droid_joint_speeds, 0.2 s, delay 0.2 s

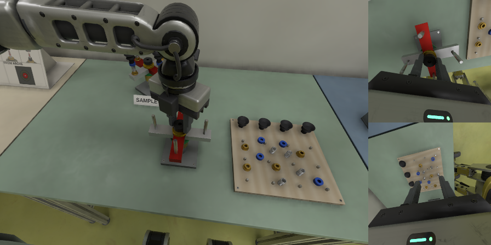R joints 102 74 -76 123 -73 109 -38, 330 -300 1052, 0 0 -100, -100 0 0, 47. L joints 95 26 -95 113 -86 86 60, 363 48 932, 0 0 -100, -45 -89 0, 30. Torso joints 381. Base. Camera 115 9 1249, 62 7 -78, 12 -99 0

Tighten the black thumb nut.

[0.00, 0.00, 0.00, 0.00, 0.00, 0.00, 0.00, 0.58, -0.05, 0.00, 0.05, 0.00, -0.03, 0.05, -1.92, 0.99, 0.000, 0.000, 0.000, 0.00]
